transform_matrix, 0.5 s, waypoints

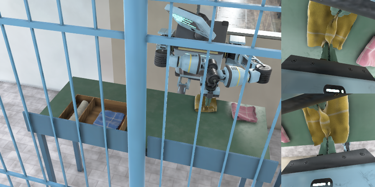R 395 108 54, 7 1 -100, 13 -99 0, 4. L 489 120 52, -5 -1 -100, -13 99 -1, 3. Base. Camera 2028 120 1170, -79 -22 -58, -27 96 0
right matrix: 0.989 0.134 0.069 0.395 0.134 -0.991 0.007 0.108 0.069 0.002 -0.998 0.054; gripper: 0.004
left matrix: -0.990 -0.129 -0.053 0.489 -0.129 0.992 -0.014 0.120 0.055 -0.007 -0.998 0.052; gripper: 0.003
base: 0.000 0.000 0.000

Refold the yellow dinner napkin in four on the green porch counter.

right matrix: 0.989 0.128 0.074 0.389 0.132 -0.990 -0.047 0.127 0.067 0.056 -0.996 0.036; gripper: 0.006
left matrix: -0.992 -0.117 -0.047 0.484 -0.114 0.991 -0.064 0.139 0.054 -0.058 -0.997 0.034; gripper: 0.000
